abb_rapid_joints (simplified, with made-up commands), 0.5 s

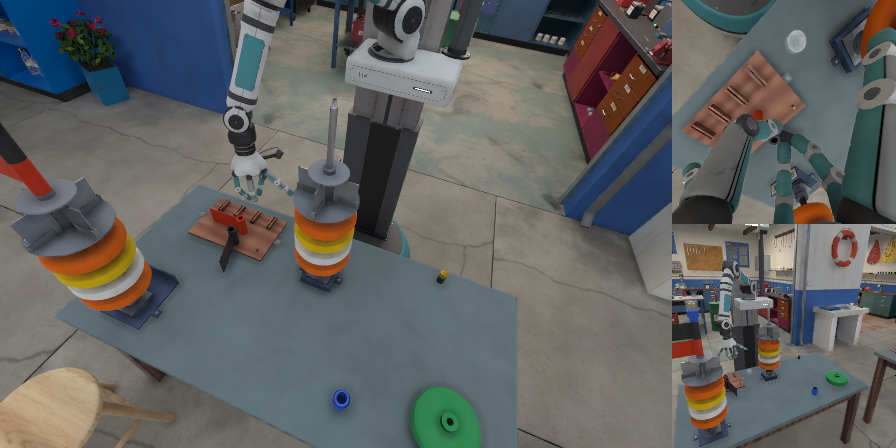R joints 37 58 102 27 24 -57, 485 -266 213, 10 15 -98, 99 -10 9, 18, tips 0 -17 146, 113 -37 129, 10 14 147, -10 14 147, -111 -36 131. Torso joints 842. Base. Camera 1100 197 913, -65 -19 -74, -37 93 8
MoveAbsJ [37.3,57.7,101.5,27.4,23.5,-57.3], v10, fine, tool0;
g_MoveTo 18.2;
Set_thumb [0.0,-16.8,146.5];
Set_index [112.9,-36.5,129.0];
Set_middle [10.0,14.1,146.7];
Set_ring [-10.0,13.9,146.6];
Set_little [-111.3,-36.1,130.7];
Set_torso [842.4];
Set_base [0.0,0.0,0.0];

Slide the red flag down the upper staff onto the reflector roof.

MoveAbsJ [37.2,57.3,102.1,27.6,23.2,-57.5], v200, fine, tool0;
g_MoveTo 18.3;
Set_thumb [0.0,-17.0,146.5];
Set_index [113.5,-36.6,128.4];
Set_middle [10.7,14.9,146.3];
Set_ring [-10.6,14.7,146.1];
Set_little [-113.4,-36.9,128.5];
Set_base [24.5,-81.3,-0.1];
